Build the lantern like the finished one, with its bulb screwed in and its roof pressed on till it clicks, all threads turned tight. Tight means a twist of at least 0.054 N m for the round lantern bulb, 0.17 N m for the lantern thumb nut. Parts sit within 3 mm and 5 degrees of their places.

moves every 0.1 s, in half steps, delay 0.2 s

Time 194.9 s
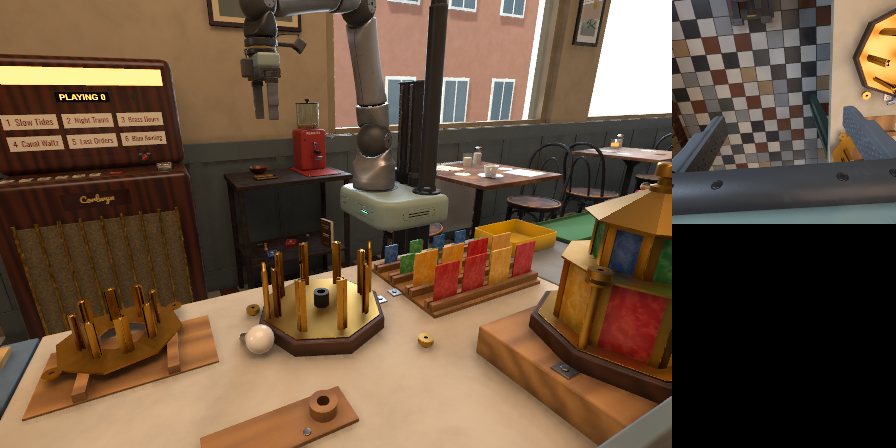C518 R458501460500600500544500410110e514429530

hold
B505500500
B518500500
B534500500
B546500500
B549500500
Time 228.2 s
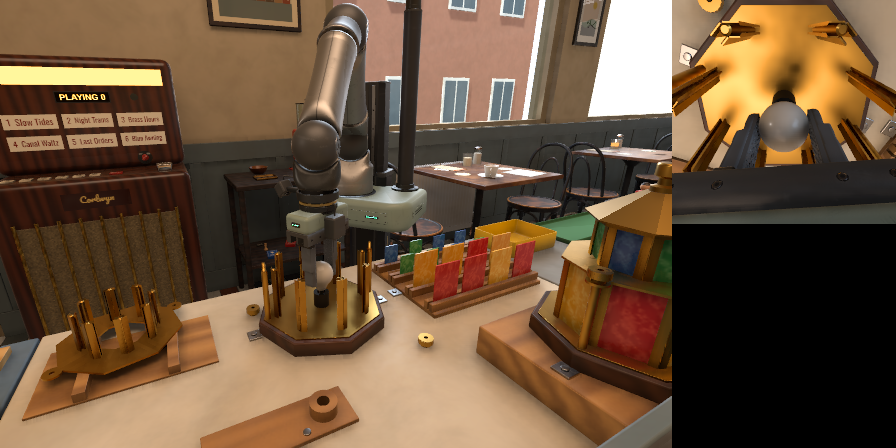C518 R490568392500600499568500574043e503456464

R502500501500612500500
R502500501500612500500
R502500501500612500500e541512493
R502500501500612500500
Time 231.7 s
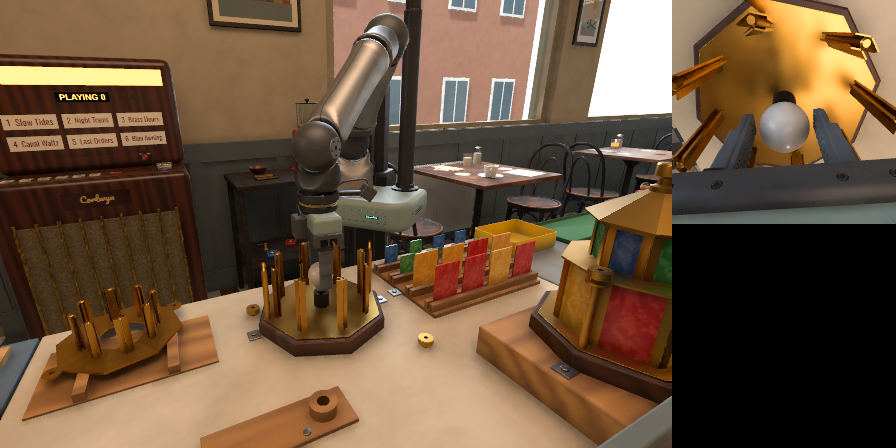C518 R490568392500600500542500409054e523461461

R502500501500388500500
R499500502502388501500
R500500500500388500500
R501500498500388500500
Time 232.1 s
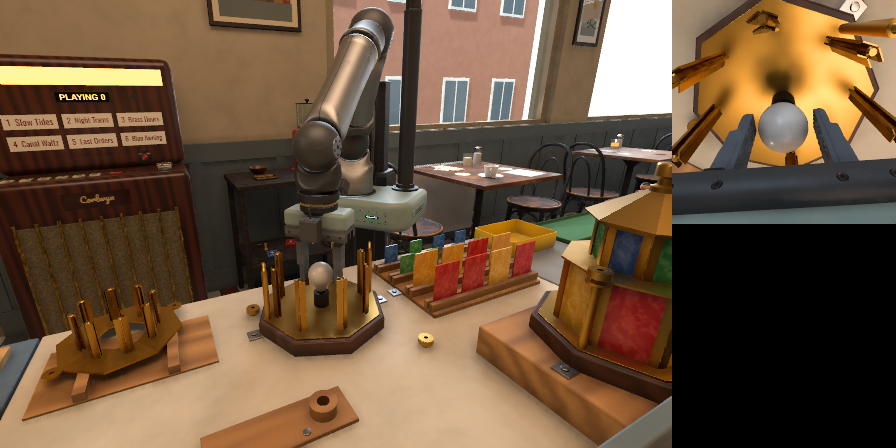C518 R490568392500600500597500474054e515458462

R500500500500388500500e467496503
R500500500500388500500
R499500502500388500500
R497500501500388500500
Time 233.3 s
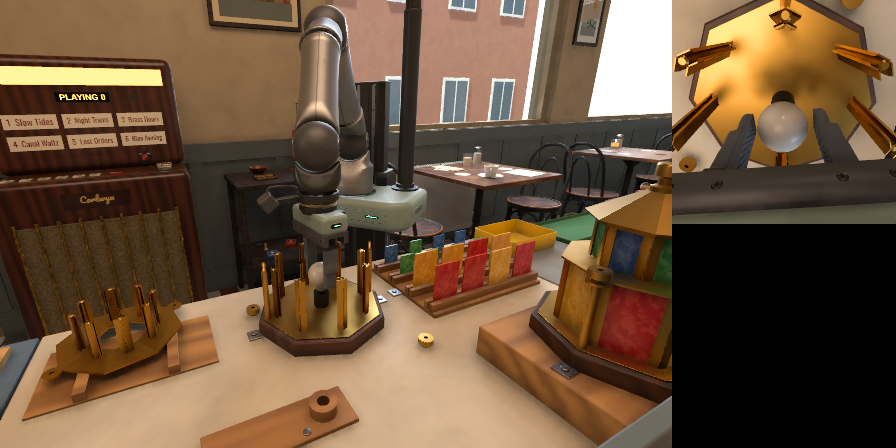C518 R490568392500600500441500581054e492456465

hold
R500500500501500498487
hold
R500500500500502500500
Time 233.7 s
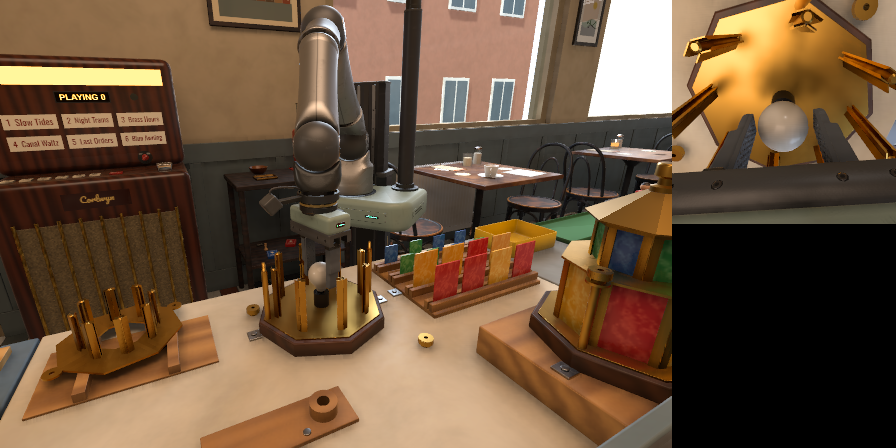C518 R490568392500600500435500576054e491456465

R500500500500520500500
R500500500500544500500
R500500500500572500500
R500500500500594500500e538498495
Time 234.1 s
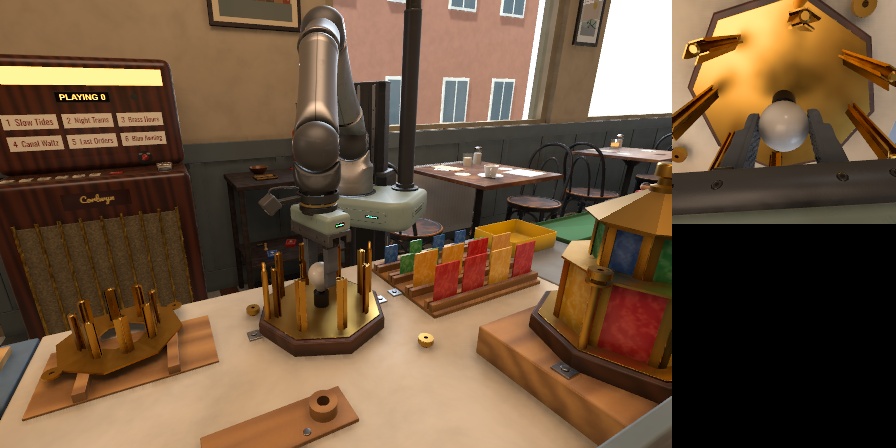C518 R490568392500600500440500580043e491456465

R500500500502606501500
R500500500502610501500
R500500500499610502500
R499500502501608503500
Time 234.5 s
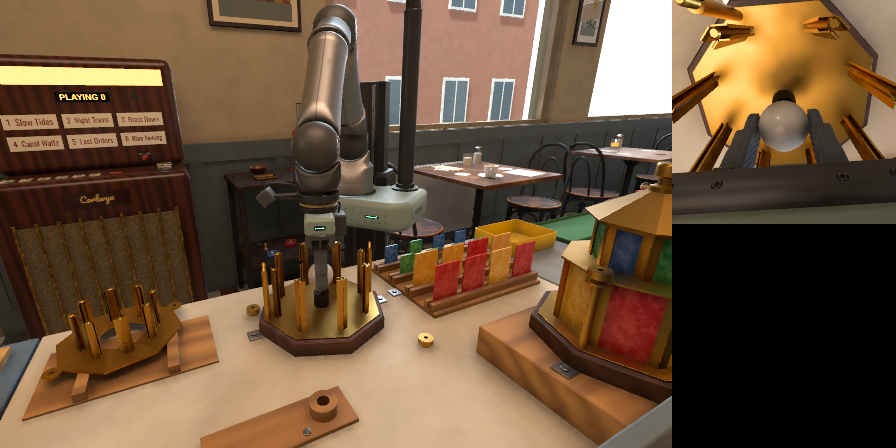C518 R490568392500600500503500600043e498456464

R499500502502608501500
R499500502500610500500
R501500503500610500500e541508493
R501500503500608500500
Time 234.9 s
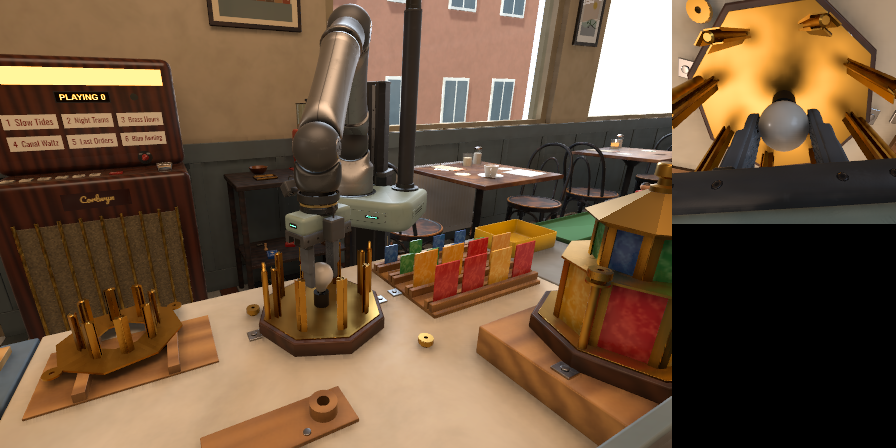C518 R490568391500600500576500565043e506456463

R501500503502608501500
R501500503503610499500
R501500503500610500500
R501500503500610500500e541514493
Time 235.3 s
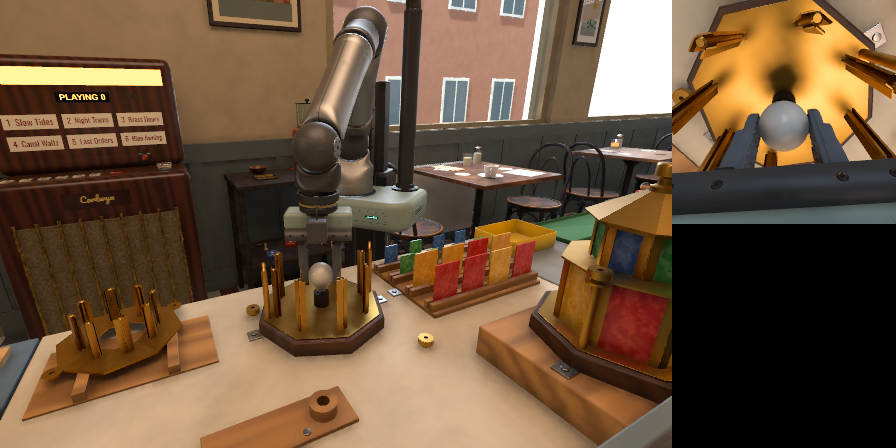C518 R490568391500600500599500486043e514458462

R504500501501608498500
R504500501500608500500
R504500501500610500500
R504500501501608498500
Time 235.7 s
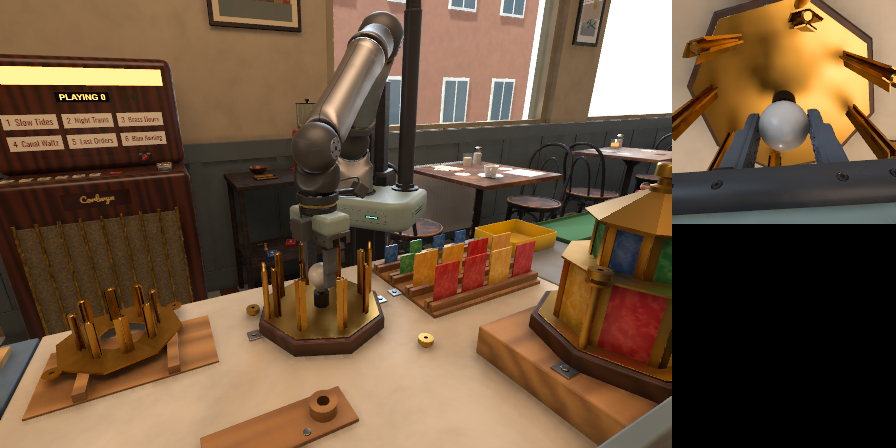C518 R490568392500600500556500417043e522461460

R504500501501594498500e532520493
R504500499500574500500
R504500499500558500500
R503500499500550500500
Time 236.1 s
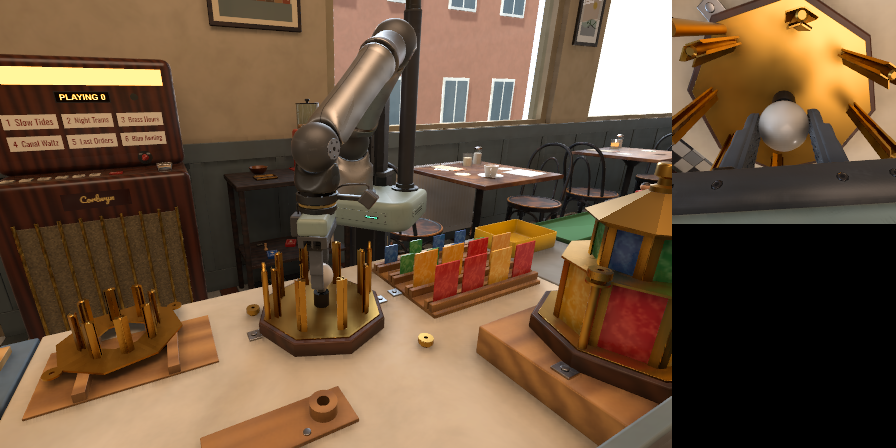C518 R490568392500600500479500402043e529464459

R503500499500548500500
R503500499500546500500
R502500501500548500500
R500500500500548500500
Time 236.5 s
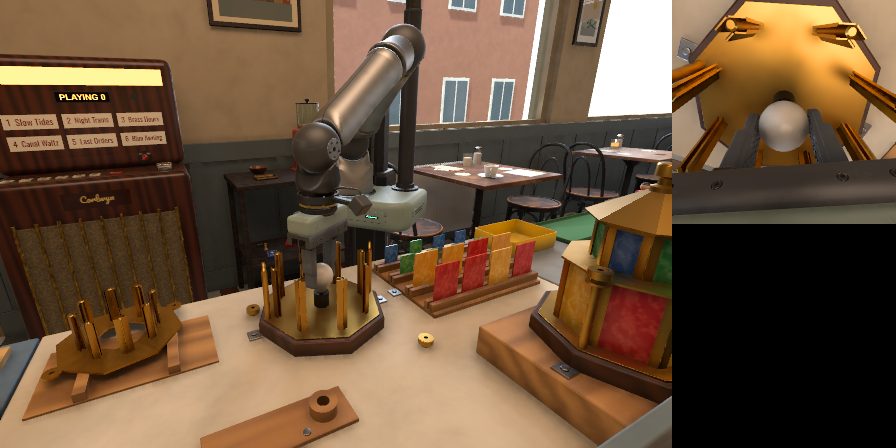C518 R490568392500600500442500419044e533467459

R499500502501536498500
hold
hold
R501500503502502501510
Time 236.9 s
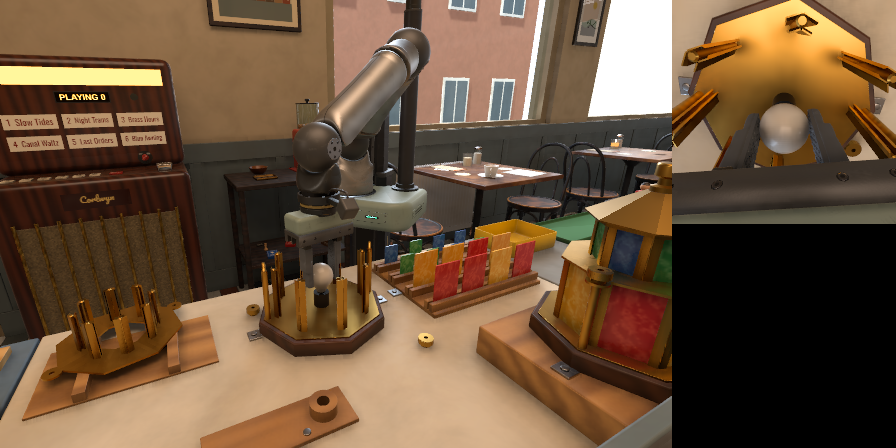C518 R490568391500600500420500441044e535469458

hold
hold
hold
hold
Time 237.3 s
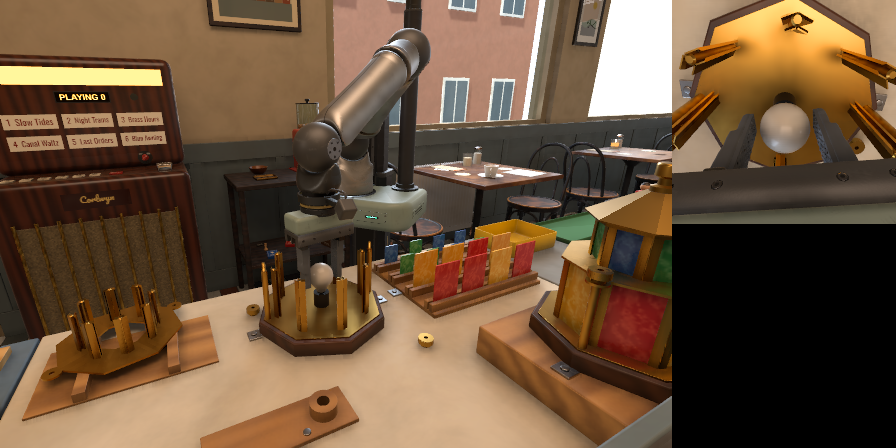C518 R490568392500600500418500442053e536469458

R500486500
R500464500
R508442503e509476522
R519428507e516468531
R528438512500492500500
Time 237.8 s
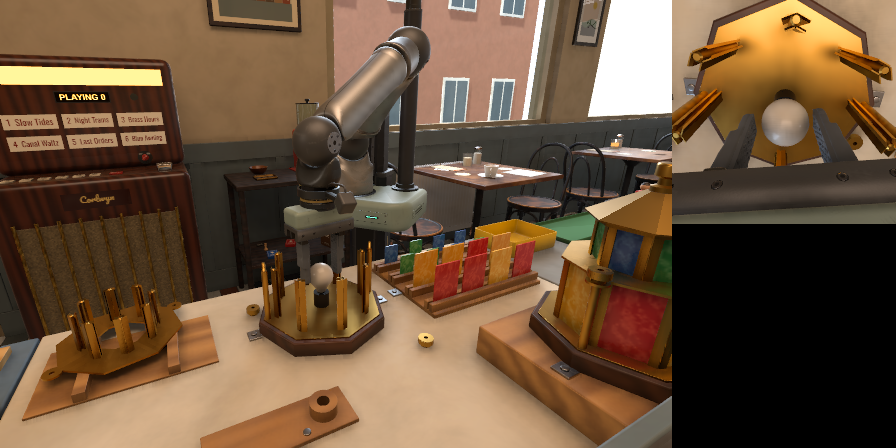C518 R490565392500600500418500442053e536467459

R533458514500480500500
R547478517500462500500
R562488522500446500500
R569496527500438500500
